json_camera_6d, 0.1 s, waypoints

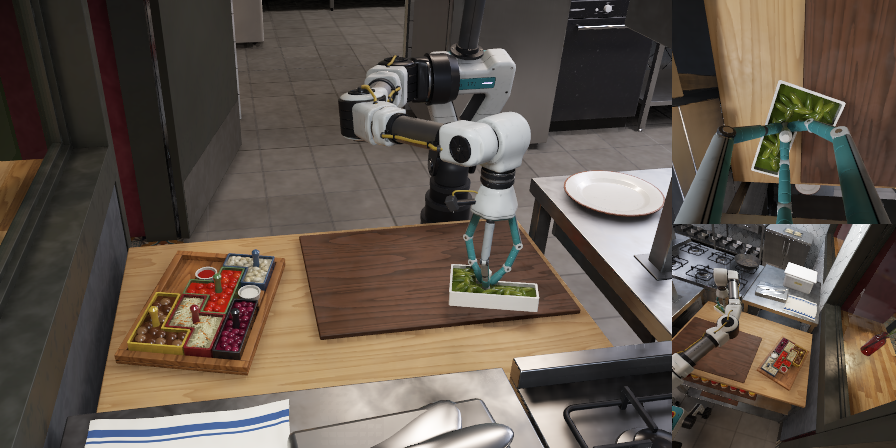R 291 108 1303, 1 89 45, 38 -43 82, 8, tips 0 -9 199, 10 6 199, -8 6 199. Base. Camera 1683, 0 -86 -51
{"arm": {"position": [0.291, 0.108, 1.303], "rotation": [-0.926, -0.159, 0.341, 0.376, -0.426, 0.823], "gripper": 0.008, "thumb": [0.000, -0.009, 0.199], "index": [0.010, 0.006, 0.199], "middle": [-0.008, 0.006, 0.199]}, "base": [0.000, 0.000, 0.000]}

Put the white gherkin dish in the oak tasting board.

{"arm": {"position": [0.202, 0.092, 1.327], "rotation": [-0.818, -0.275, 0.505, 0.575, -0.382, 0.724], "gripper": 0.022, "thumb": [0.000, 0.012, 0.190], "index": [-0.017, -0.010, 0.185], "middle": [0.018, -0.010, 0.185]}, "base": [0.000, 0.001, 0.000]}
